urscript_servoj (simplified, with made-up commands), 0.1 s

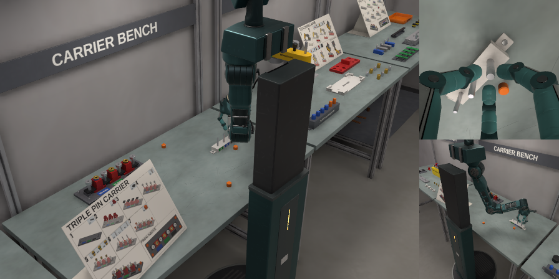R joints 53 15 101 36 -95 124, 374 -279 74, 0 0 -100, -97 -22 0, 23, tips 0 -19 153, 17 10 153, -17 10 153. Torso joints 791. Base. Camera -882 1165 1174, 59 -62 -52, -73 -69 -1
servoj([0.9204, 0.2563, 1.7608, 0.6298, -1.6654, 2.1726])
rq_move(216)
set_thumb([0.000, -0.019, 0.153])
set_index([0.017, 0.010, 0.153])
set_middle([-0.017, 0.010, 0.153])
set_torso([0.791])
set_base([0.000, 0.000, 0.0000])

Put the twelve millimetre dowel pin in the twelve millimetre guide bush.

servoj([0.9204, 0.2451, 1.7290, 0.6281, -1.6293, 2.1457])
rq_move(234)
set_thumb([0.000, -0.015, 0.153])
set_index([0.013, 0.007, 0.153])
set_middle([-0.012, 0.007, 0.153])
